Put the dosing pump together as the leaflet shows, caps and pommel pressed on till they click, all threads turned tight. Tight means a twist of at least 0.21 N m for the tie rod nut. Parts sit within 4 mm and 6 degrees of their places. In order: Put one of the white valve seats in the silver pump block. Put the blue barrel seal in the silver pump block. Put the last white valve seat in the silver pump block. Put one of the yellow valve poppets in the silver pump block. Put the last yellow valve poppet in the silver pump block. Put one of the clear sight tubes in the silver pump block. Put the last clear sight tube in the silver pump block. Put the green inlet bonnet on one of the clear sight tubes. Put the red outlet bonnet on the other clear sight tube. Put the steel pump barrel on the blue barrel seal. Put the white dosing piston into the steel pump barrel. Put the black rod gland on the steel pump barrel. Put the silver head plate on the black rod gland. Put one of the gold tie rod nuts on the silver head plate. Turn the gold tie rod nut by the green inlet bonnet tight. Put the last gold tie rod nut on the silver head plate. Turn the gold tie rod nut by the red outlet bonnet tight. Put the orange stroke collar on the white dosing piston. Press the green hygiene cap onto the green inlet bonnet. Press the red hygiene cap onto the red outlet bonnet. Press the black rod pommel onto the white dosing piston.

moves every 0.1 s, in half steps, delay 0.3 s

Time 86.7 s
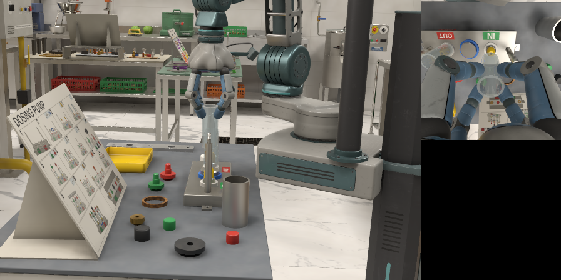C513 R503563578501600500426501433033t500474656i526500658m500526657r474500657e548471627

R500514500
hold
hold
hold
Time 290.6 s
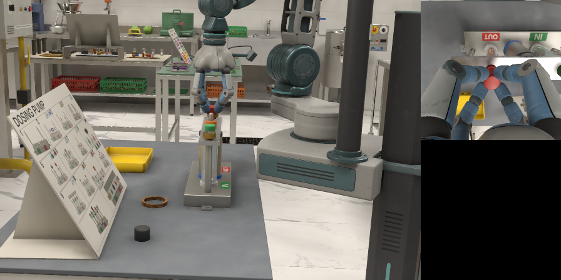C513 R506563612500600499426499433019t500483656i519500656m500521657r481500656e567471640

R501508499i468503479r533503478
R500510500t500519489i468503479r533503478
R500510500i468503479r533503478
R501510501i468503479r533503478
R501510501i468503479r533503478
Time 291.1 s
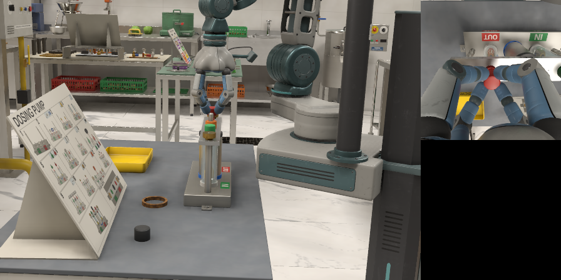C513 R506564612500600499426500433019t500483656i519500656m500521657r481500656e567471639

R500510500i468503479r533503478
R499510499i468503479r533503478
R500510500i468503479r533503478
R501510501i468503479m500464474r533503478
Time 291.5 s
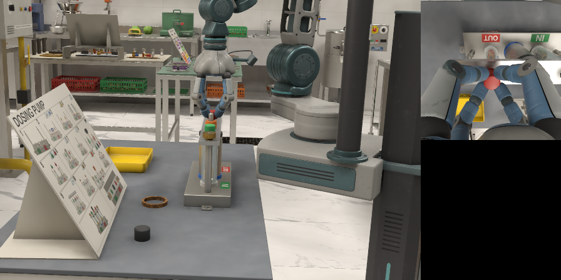C513 R506566612500600500426500433019t500483656i519500656m500521657r481500656e566471639

R501510501i468503479r533503478
R500512500i468503479m500464475r533503478
Ri468503479r533503478
Ri468503479r533503478
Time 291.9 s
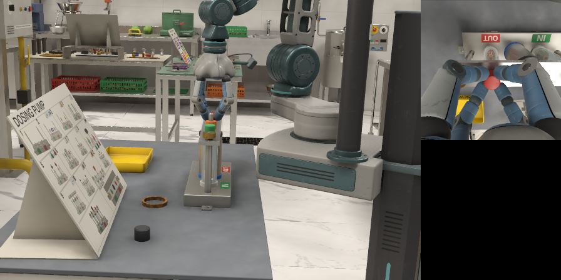C513 R506568612500600499426499433019t500483656i519500656m500521657r481500656e565471639

Ri468503479r533503478
Ri468503479r533503478
Ri468503479r533503478
Ri468503479r533503478
R500504500i468503479r533503478
R500502500t500515493i475503486m500472483r526503485
R500500500t500505498i491501496m500490495r509501496
Rt500499500i501500500m500501500r499500500
Rt500497500i503500500m500503500r497500500
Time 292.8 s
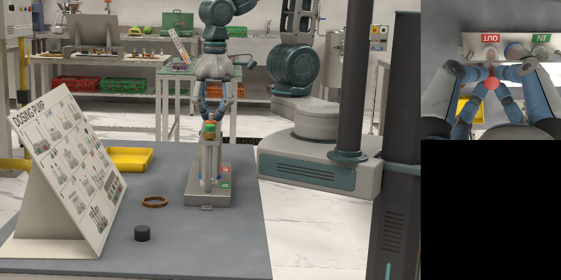C513 R506568612500600499426499433019t500483656i519500656m500521656r481500656e565471639

Rt500496500i504500500m500504500r496500500
Rr497500499
hold
Rt500497500m500500501r498500500
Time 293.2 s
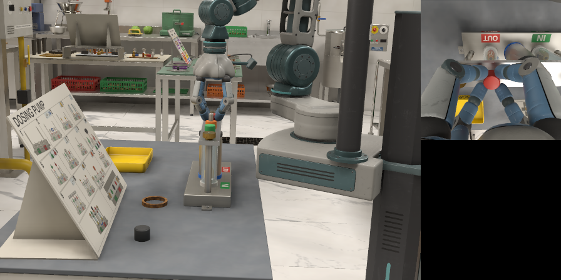C513 R506568612500600499426499433026t500480657i522500656m500524657r478500657e565471639

R500498500t500496500i502500500
R500488500i502500501m500500501r498500501
R497476500t500498501m500501500
R489462502
R476450503t500495500i505500500m500505499r495500500
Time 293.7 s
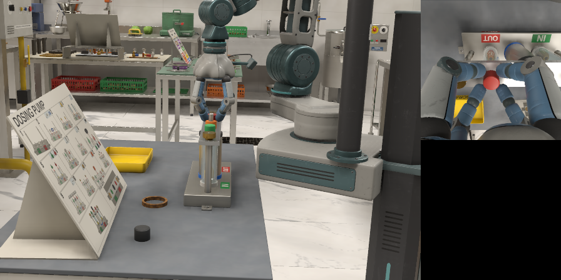C513 R506567612500600499426499433032t500475657i525500657m500525658r475500657e566471639

R455444501m500504500
R441450492t500496500i504500500r496500500
R443478460
R456510426m500501500
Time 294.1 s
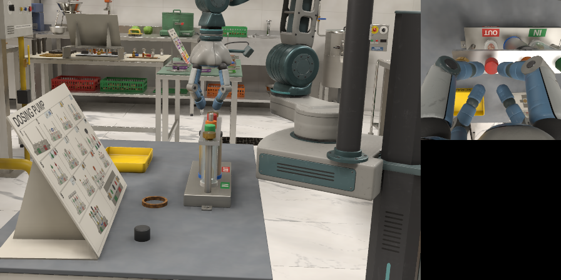C513 R502559612500600499426499433037t500472657i528500657m500528657r472500657e566471639

R465532407
R474540401
R478540403
R478540403
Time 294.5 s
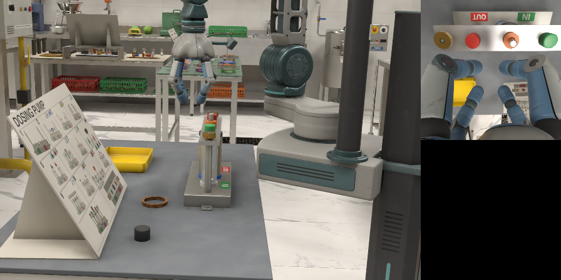C513 R491557599500600500426500433042t500469658i530500657m500530657r470500657e551471632

R476542402
R478542403
R478540403
R478540403
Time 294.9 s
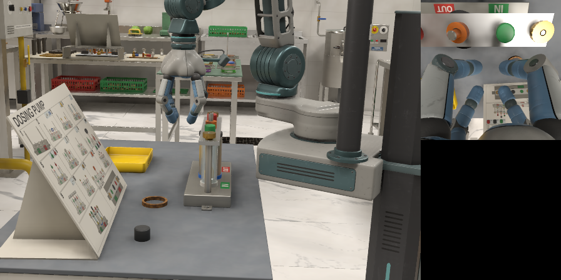C513 R486566578500600500426500433042t500469658i530500657m500530657r470500657e537472620

R478542403e447528426
R476542404e451536428
R476540404e454538425
R478540403e456536421
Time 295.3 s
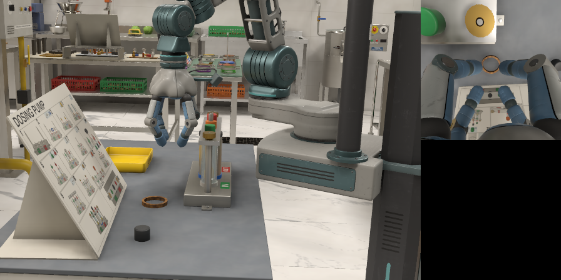C513 R481575557500600500426500433042t500469658i530500657m500530657r470500657e525477604

R478542403e459538421
R478540406499498501500e462540421
R478538412e463538420
R479536416e469538425
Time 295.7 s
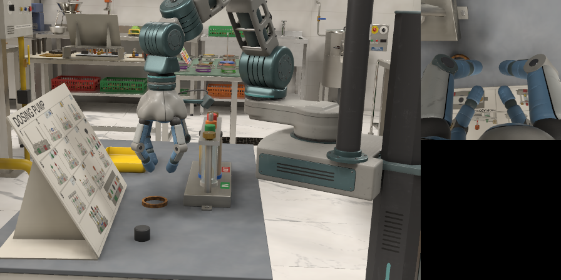C513 R476583536501600500426501433042t500469658i530500657m500530657r470500657e515485587

R483530429e477534440
R486522444e482530451
R490516460
R494512470
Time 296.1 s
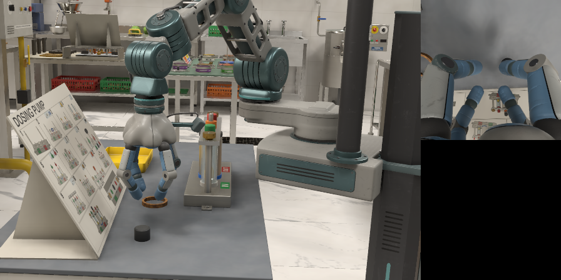C513 R472590520501600500426501433042t500469658i530500657m500530657r470500657e509491575

R498506486
hold
hold
hold
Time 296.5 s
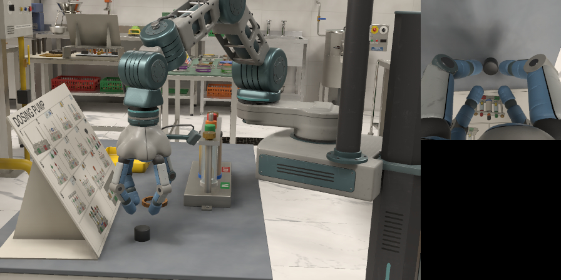C513 R471594512500600500426500433042t500469658i530500657m500530657r470500657e506496566

R500508500
R499520501
R499534501
R499540501501502499500
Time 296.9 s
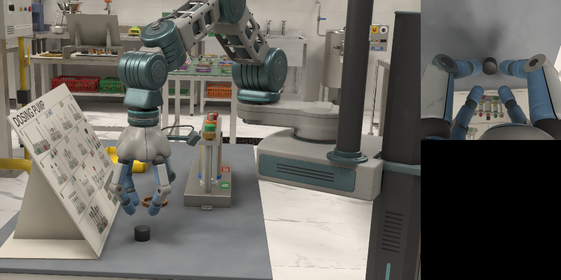C513 R471594512500600500426500433042t500469658i530500657m500530657r470500657e506497566

R500544503
R499540501
R500530503
R500520500
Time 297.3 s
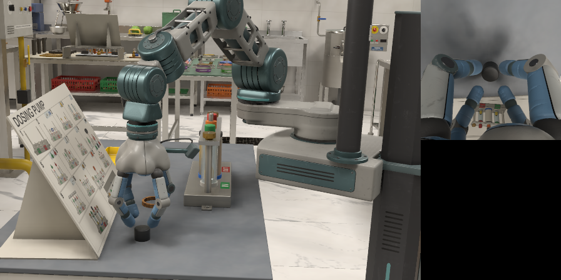C513 R470603512501600500425501433042t500469658i530500657m500530657r470500657e504500564

R500510500
hold
hold
Rt500505500i496500500m500495500r505500500
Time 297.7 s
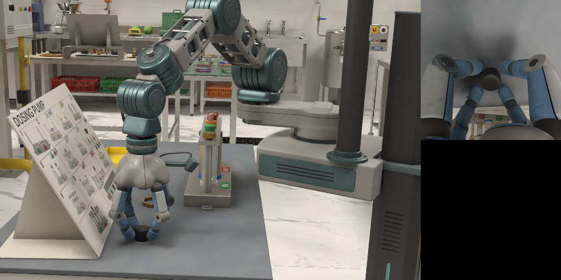C513 R470607513501600500426501433042t500469658i530500657m500530657r470500657e504502562

hold
Rt500505500i495500500
Rt500505500i495500500m500495500r505500500
Rt500505500i495500500m500495500r505500500
Rt500505500i495500500r505500500
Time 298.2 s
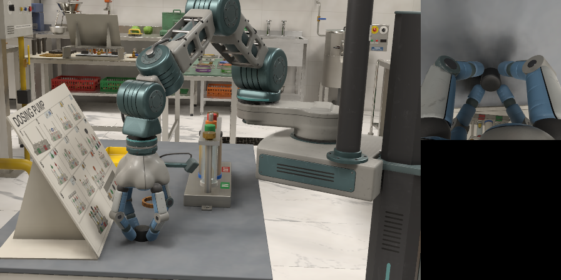C513 R470607513501600500425501433033t500474658i527500657m500526657r474500657e504503562

Rt500502499i499500499m500498499r502500499
Rt500510495i486500493m500485493r515500493
Rt500519489i473500484m500472484r528500484
Rt500524486i465500478m500464477r536500477
hold
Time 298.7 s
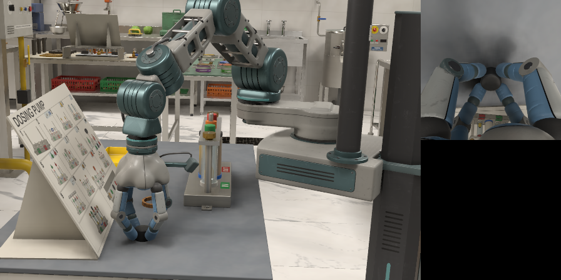C513 R470607513501600500425501433029t500477658i524500658m500524658r476500658e504503562

hold
R500488500
R500472503m500464477
R504458513
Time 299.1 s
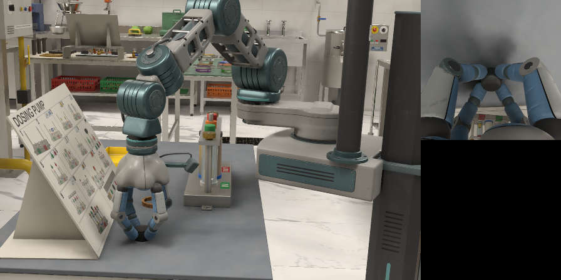C513 R470607513501600500425501433025t500479656i522500656m500523657r478500657e504503562

R508450529
R515450554
R519452576
R525452589
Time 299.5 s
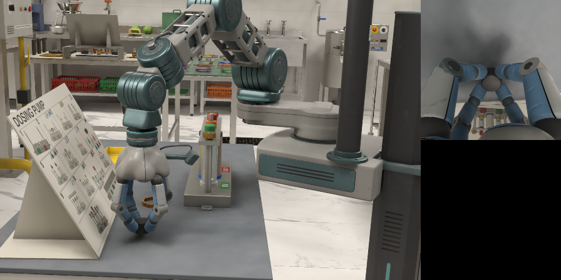C513 R471601514500600500426500433025t500479656i522500656m500523657r478500657e506497567

R527450593
R526448596
R526448596
R526450596t500521488i467501479m500464476r534501477
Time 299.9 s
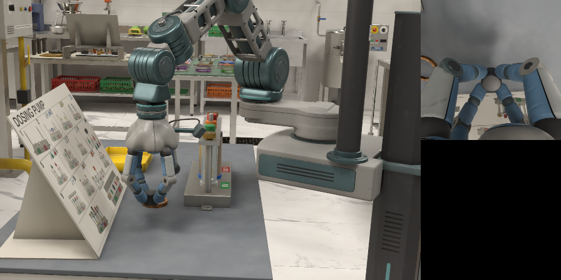C513 R475591531500600500426500433025t500479656i522500656m500523657r478500657e513487583

R526450596
R526450596
R526448596
R526448596
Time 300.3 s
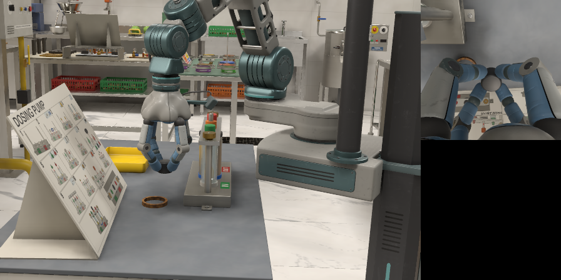C513 R481580551500600500426500433025t500479656i522500656m500523657r478500657e523478601

R526450596
R526450596
R527450593
R535454585i467501479r534501477
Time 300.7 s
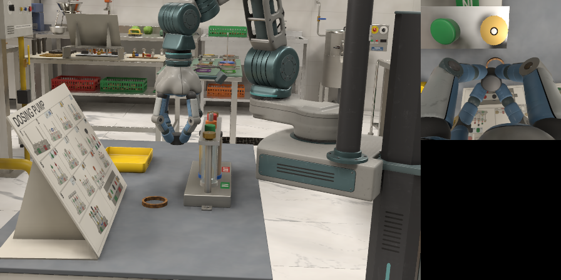C513 R486569571500600500425500433025t500479656i522500656m500523657r478500657e536473618

R544462571i467501479r534501477
R552476544t500521489i467501479r534501478
R554490523i467501479r534501478
R544496509502500496500i467501479r534501478
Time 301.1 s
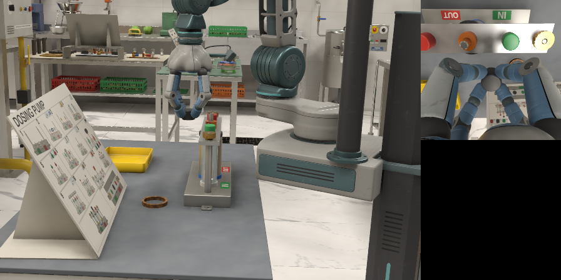C513 R493559590500600500426500433025t500479656i522500656m500523657r478500657e551471632

R530498502i467502479r534502478
R516500499i467502479r534502478
R506500500500500500500i467502479r534502478
Ri467502479r534502478
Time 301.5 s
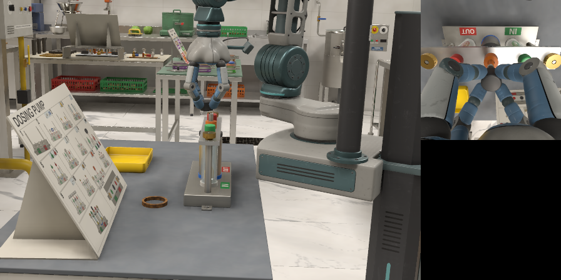C513 R503556595501600500425501433025t500479656i522500656m500523657r478500657e558472637

Ri467502479r534502478
Ri467502479r534502477
R499502499i467502479r534502477
R501506499i467502479r534502477
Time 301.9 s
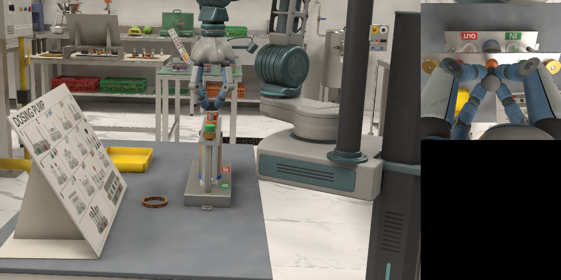C513 R505557595501600500425501433025t500479656i522500656m500523657r478500657e559472637

R501508499i467502479r534502478
R500508500i467502479r534502478
R500510500i467502479r534502477
R500510500i467502479r534502477
R500510500i467502479r534502477
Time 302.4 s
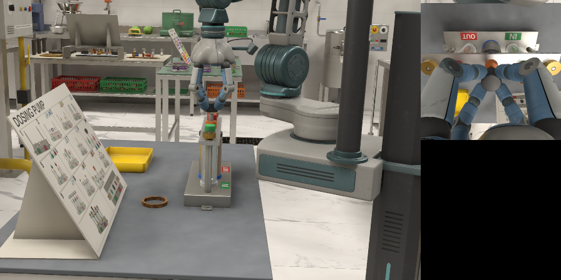C513 R505558595501600500425501433025t500479656i522500656m500523657r478500657e558472637

R500510500i467502479r534502477
R500510500i467502479m500464475r534502477
R500510500i467502479r534502477
R500510500t500520489i467502479r534502477
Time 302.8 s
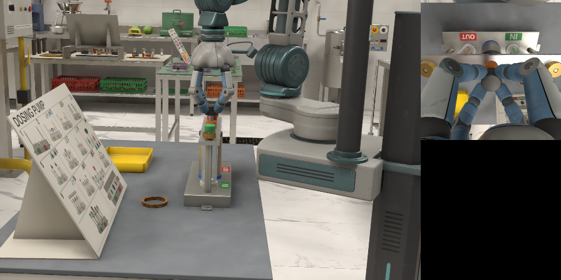C513 R505560595501600500425501433025t500479656i522500656m500523657r478500657e558471637

R500510500i467502479m500464476r534502477
R500512500i467502479r534502477
R501514501i467502479r534502477
R501516501i467503479r534502477
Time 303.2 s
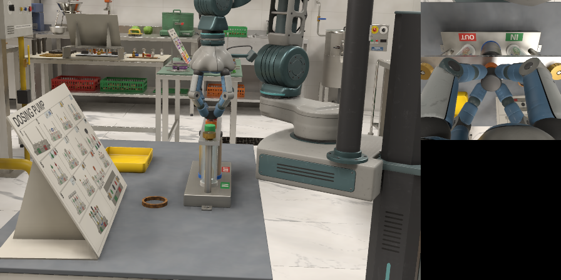C513 R505562595501600500425501433025t500479656i522500656m500523657r478500657e557471636

Ri467503479r534503478
Rt500522487m500466478
hold
hold
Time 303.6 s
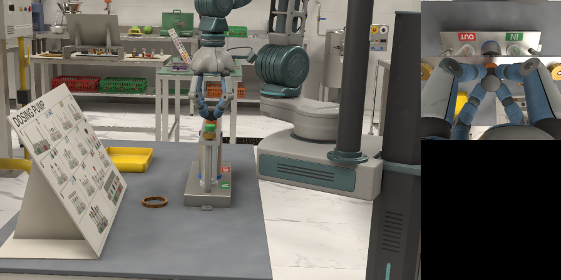C513 R505562595500600500425500433025t500479656i522500656m500523657r478500656e557471636

R500508500
R500502500t500517491i474500485m500473485r526500485
R500500500t500506498i491500496m500490496r509500496
Rt500499500i501500500m500501500r499500500
R500502500t500497500i503500500m500503500r497500500
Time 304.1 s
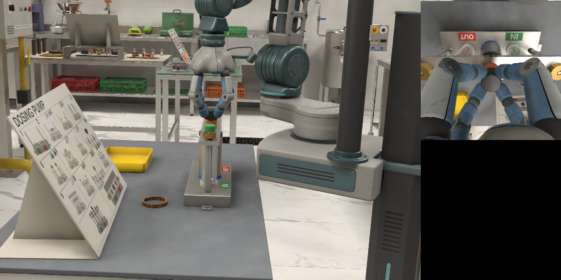C513 R505562594501600500425500433025t500479656i522500656m500523657r478500656e557471636

Rt500496500i504500500m500504500r496500500
hold
Rt500498500
Rt500498500i502500500r498500500
R500498500t500498500m500501500r498500500
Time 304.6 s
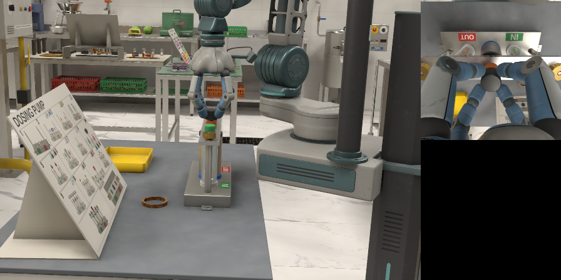C513 R505562594501600500425501433035t500474657i527500657m500527657r473500657e557471636

R500488500i502500500m500502500
R500474500t500498501i502500501
R501458499r499500501
R507446499t500492501i507500501m500507501r493500501
R523438498t500484500i515500500m500515500r484500500e524498516
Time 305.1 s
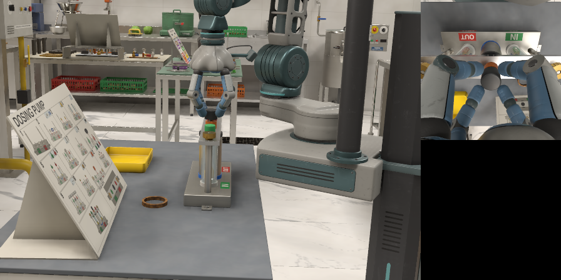C513 R505560594501600500425501433038t500472657i528500657m500529657r472500657e558472637

R537436498t500486500r485500500
R545446499
R541460497
R533472497i502500500
